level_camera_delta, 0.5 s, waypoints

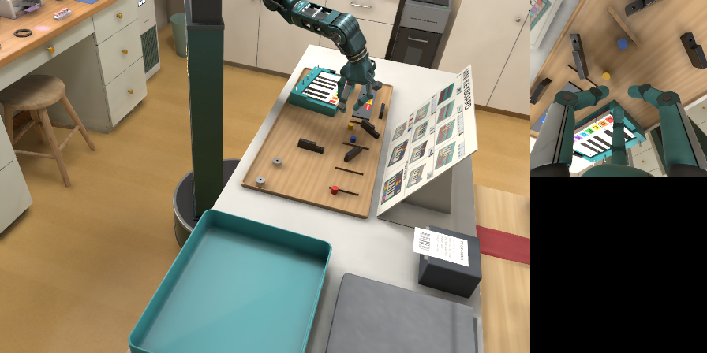R 301 702 1167, -7 100 1, -100 -7 6, 34, tips 0 -25 152, 22 13 152, -22 12 153. Base. Camera 1575, 5 65 76, 100 -7 0

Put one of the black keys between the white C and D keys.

R502507364495571493501t500500501i500501500m500501500 B500500500
